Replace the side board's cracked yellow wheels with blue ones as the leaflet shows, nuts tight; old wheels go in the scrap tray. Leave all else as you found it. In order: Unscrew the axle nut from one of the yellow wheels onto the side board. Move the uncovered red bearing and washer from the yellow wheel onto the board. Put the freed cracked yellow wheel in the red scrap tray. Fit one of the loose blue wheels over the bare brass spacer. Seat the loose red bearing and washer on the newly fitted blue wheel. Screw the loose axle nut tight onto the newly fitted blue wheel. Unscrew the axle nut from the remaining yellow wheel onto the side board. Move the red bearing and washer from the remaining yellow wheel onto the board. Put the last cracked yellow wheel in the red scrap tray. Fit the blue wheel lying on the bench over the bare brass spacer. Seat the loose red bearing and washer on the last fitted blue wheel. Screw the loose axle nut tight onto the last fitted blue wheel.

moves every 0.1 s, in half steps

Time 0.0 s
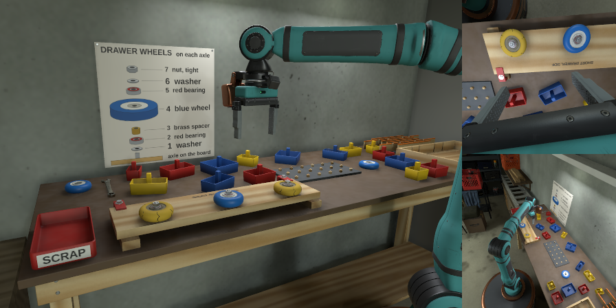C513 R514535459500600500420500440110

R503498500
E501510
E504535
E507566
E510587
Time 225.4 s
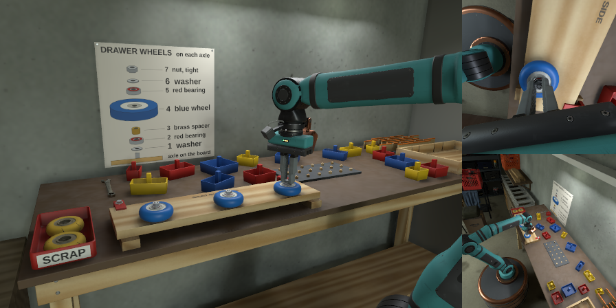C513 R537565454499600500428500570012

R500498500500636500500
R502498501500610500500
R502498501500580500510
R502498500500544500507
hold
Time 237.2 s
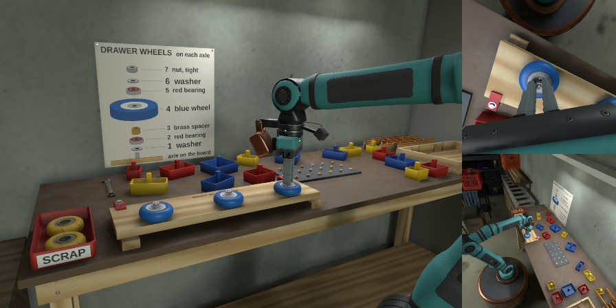C513 R537565454500600499452499412012

R500498500500630500500
R500498500502630499500
R500498500501630499500
R500498500501628498500
R500498500500628500500
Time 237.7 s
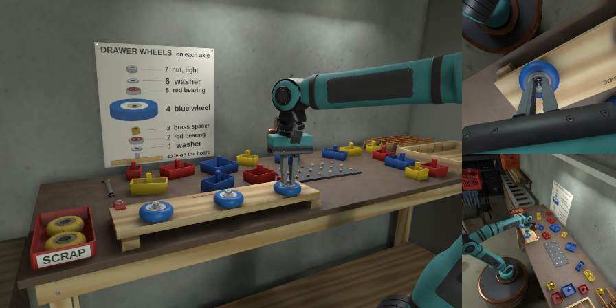C513 R537565454500600500401500488012

R500498500500628500500
R500498500500630500500
R500498500502630500500
R500498500502630499500
R500498500500630500500
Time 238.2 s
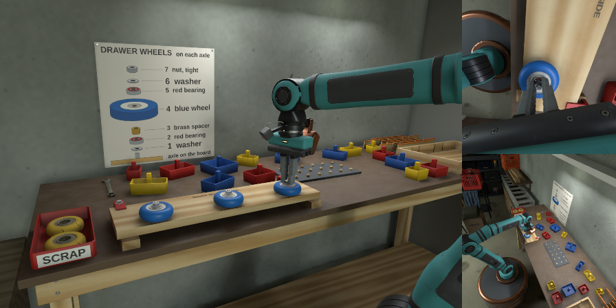C513 R537566454500600500433500574012

R500496500500628500500
R500496500500628500500
R500496500500624500500
R500498500500604500500
R500498500500576500500
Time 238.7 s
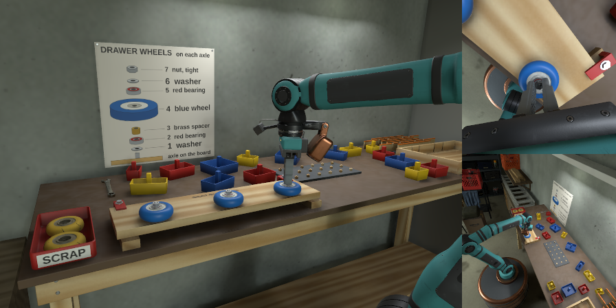C513 R537566454500600500513500599013

R500498500500544500500
R502498500500522500500
hold
hold
hold
R502498499500502500511
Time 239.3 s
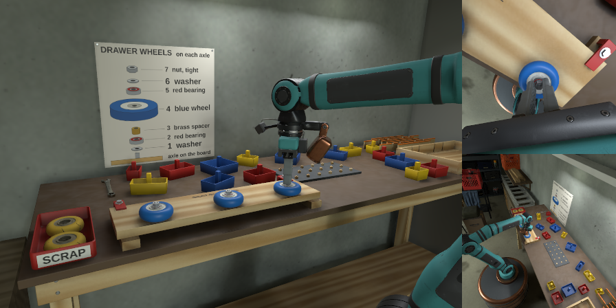C513 R537566454500600500526500597013

hold
hold
hold
hold
hold
R499486498
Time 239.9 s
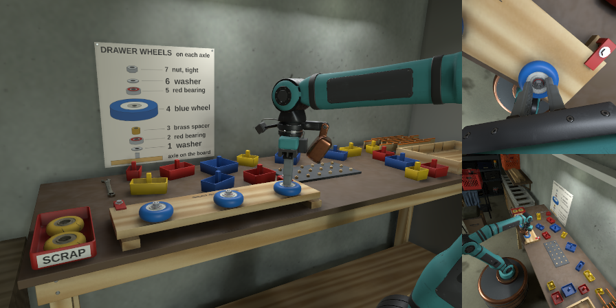C513 R537565454500600500527500596024

R499472498500500500540
R501446498500500500540
R502426499500500500540
R502412499500500500540
R500410500500500500537
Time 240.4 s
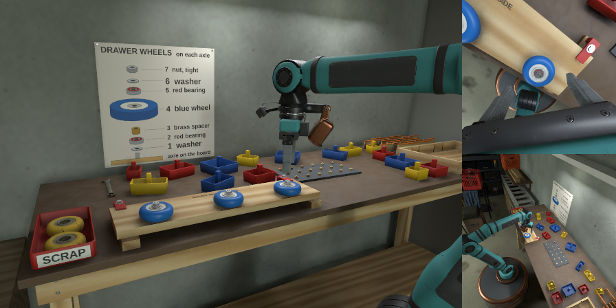C513 R537553454500600500527500596104

R499424498
R499444498
R501468498
hold
hold
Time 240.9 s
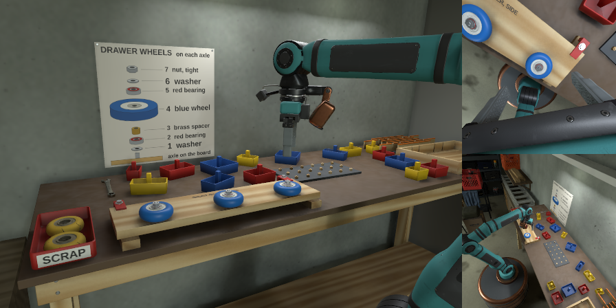C513 R537543454500600500527500596110

hold
hold
hold
hold
hold
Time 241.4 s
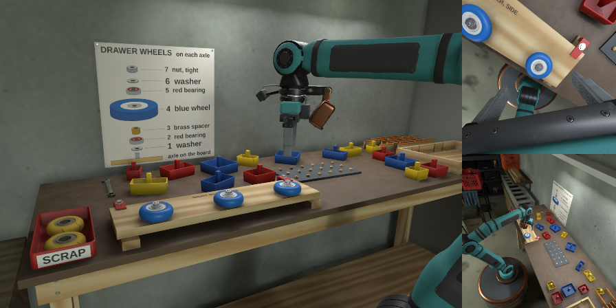C513 R537543454500600500527500596110

hold
hold
hold
hold
hold
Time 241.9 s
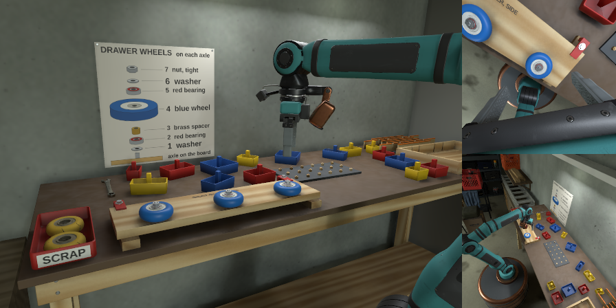C513 R537543454500600500527500596110

done
